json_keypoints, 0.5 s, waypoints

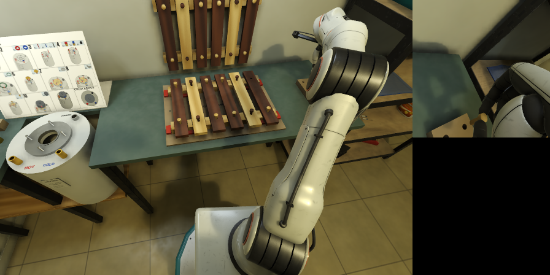R 749 -394 71, -5 -13 -99, 69 -72 6, 1, tips 24 50 154, 26 82 156, 9 62 97, -14 57 86, -30 58 77. Camera 15 152 604, 58 -2 -82, -3 -100 0
{"arm": {"points": [754.9, -378.0, 189.5, 741.8, -386.3, 70.1, 756.1, -401.1, 71.3], "thumb": [24.4, 49.8, 153.5], "index": [25.8, 81.8, 155.6], "middle": [9.0, 61.6, 96.6], "ring": [-14.1, 57.4, 86.4], "little": [-30.0, 57.7, 77.4]}}

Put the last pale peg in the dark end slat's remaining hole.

{"arm": {"points": [754.4, -278.8, 210.6, 741.3, -287.3, 91.2, 755.3, -302.0, 92.4], "thumb": [25.2, 56.5, 150.4], "index": [26.7, 75.7, 152.6], "middle": [9.0, 62.8, 89.8], "ring": [-14.0, 59.0, 79.9], "little": [-30.6, 59.4, 72.4]}}
